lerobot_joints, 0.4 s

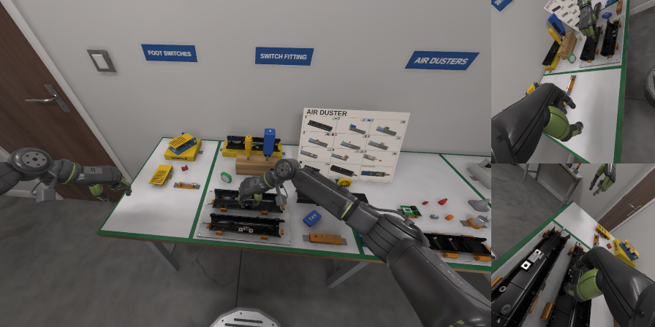R joints 52 18 -65 74 83 -61 -49, 484 27 42, -1 7 -100, 2 100 7, 8, tips 15 30 124, 15 62 125, 7 45 63, -10 43 56, -22 41 51. L joints 32 85 -43 91 116 -55 -57, 421 443 141, 0 0 -100, -65 76 0, 18, tips 15 -24 124, 15 -70 125, 6 -43 74, -10 -40 66, -22 -39 60. Torso joints 465. Base. Camera 104 9 637, 71 5 -70, 7 -100 0
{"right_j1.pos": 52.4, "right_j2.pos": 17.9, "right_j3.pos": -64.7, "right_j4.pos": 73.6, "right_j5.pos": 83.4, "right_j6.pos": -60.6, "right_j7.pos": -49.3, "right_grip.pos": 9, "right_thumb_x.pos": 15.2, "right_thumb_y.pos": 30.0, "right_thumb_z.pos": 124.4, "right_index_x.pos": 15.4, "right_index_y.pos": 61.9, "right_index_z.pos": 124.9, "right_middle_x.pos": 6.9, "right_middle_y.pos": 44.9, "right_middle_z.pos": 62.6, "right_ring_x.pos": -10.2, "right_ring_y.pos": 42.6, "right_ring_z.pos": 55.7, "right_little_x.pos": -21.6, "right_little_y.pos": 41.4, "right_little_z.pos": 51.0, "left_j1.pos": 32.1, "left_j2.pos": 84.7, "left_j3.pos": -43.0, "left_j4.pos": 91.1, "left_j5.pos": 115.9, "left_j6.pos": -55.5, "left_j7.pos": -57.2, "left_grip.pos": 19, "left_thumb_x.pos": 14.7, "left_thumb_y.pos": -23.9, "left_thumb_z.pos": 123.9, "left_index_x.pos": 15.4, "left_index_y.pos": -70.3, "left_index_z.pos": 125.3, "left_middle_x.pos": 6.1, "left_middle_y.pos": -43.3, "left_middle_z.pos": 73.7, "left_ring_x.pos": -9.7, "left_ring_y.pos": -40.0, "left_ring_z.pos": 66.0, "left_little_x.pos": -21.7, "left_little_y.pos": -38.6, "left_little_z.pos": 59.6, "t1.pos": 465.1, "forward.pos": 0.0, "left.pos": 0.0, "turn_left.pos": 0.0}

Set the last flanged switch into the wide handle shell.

{"right_j1.pos": 53.0, "right_j2.pos": 17.2, "right_j3.pos": -65.3, "right_j4.pos": 72.3, "right_j5.pos": 83.2, "right_j6.pos": -61.7, "right_j7.pos": -50.1, "right_grip.pos": 0, "right_thumb_x.pos": 16.1, "right_thumb_y.pos": 43.6, "right_thumb_z.pos": 120.1, "right_index_x.pos": 17.3, "right_index_y.pos": 50.4, "right_index_z.pos": 121.7, "right_middle_x.pos": 6.9, "right_middle_y.pos": 45.0, "right_middle_z.pos": 62.6, "right_ring_x.pos": -10.6, "right_ring_y.pos": 42.1, "right_ring_z.pos": 56.0, "right_little_x.pos": -21.1, "right_little_y.pos": 41.3, "right_little_z.pos": 51.1, "left_j1.pos": 32.2, "left_j2.pos": 84.5, "left_j3.pos": -43.0, "left_j4.pos": 90.9, "left_j5.pos": 115.8, "left_j6.pos": -55.6, "left_j7.pos": -57.1, "left_grip.pos": 19, "left_thumb_x.pos": 14.8, "left_thumb_y.pos": -23.4, "left_thumb_z.pos": 124.0, "left_index_x.pos": 15.4, "left_index_y.pos": -70.3, "left_index_z.pos": 125.3, "left_middle_x.pos": 6.0, "left_middle_y.pos": -43.4, "left_middle_z.pos": 73.9, "left_ring_x.pos": -9.8, "left_ring_y.pos": -39.9, "left_ring_z.pos": 65.9, "left_little_x.pos": -21.6, "left_little_y.pos": -38.6, "left_little_z.pos": 59.7, "t1.pos": 465.0, "forward.pos": 0.0, "left.pos": 0.1, "turn_left.pos": 0.0}
